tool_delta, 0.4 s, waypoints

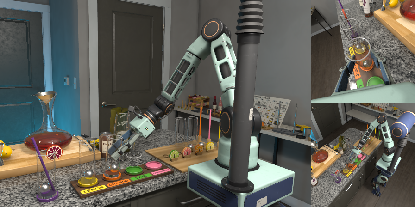R -156 360 997, -70 64 -32, -41 1 91, 57. Base. Camera 1397, 0 16 99, 100 -2 0

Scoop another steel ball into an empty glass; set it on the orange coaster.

R502499506499492499490 B500500500
